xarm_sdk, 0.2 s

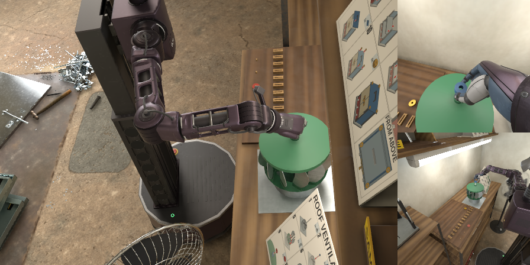R 480 -441 286, 14 48 -86, 96 -28 -1, 13, tips 13 21 104, 12 56 105, 6 37 54, -8 36 48, -18 35 44. Base. Camera 379 -1284 1356, -13 62 -77, 98 -2 -18
arm.set_servo_cartesian([479.8, -441.0, 286.5, -179.6, -30.3, 73.4])
arm.set_gripper_position(136)
arm.move_thumb(12.5, 21.1, 104.3)
arm.move_index(12.4, 55.7, 105.2)
arm.move_middle(5.8, 37.4, 53.9)
arm.move_ring(-8.3, 35.9, 48.3)
arm.move_little(-17.9, 34.7, 43.9)
base.move(0.0, 0.0, 0.0)

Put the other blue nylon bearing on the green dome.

arm.set_servo_cartesian([480.4, -441.5, 279.9, -179.6, -30.2, 73.4])
arm.set_gripper_position(0)
arm.move_thumb(12.6, 28.7, 102.5)
arm.move_index(13.5, 48.3, 103.3)
arm.move_middle(5.7, 38.1, 53.8)
arm.move_little(-17.6, 34.7, 44.0)
